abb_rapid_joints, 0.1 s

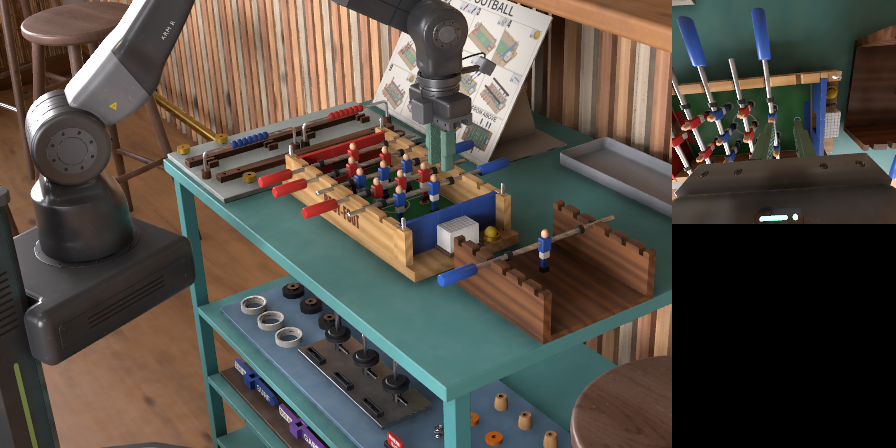R joints 32 49 71 0 60 -13, 518 -361 132, -1 0 -100, -33 -95 0, 26. Torso joints 423. Base. Camera -849 -1341 897, 66 59 -46, 64 -77 -7
MoveAbsJ [31.8,49.3,71.1,-0.1,59.9,-12.6], vmax, fine, tool0;
g_MoveTo 26.1;
Set_torso [422.6];
Set_base [0.0,0.0,0.0];

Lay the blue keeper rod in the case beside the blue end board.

MoveAbsJ [36.2,51.4,66.7,-0.2,62.1,-17.0], vmax, fine, tool0;
Set_base [0.0,-0.1,0.0];
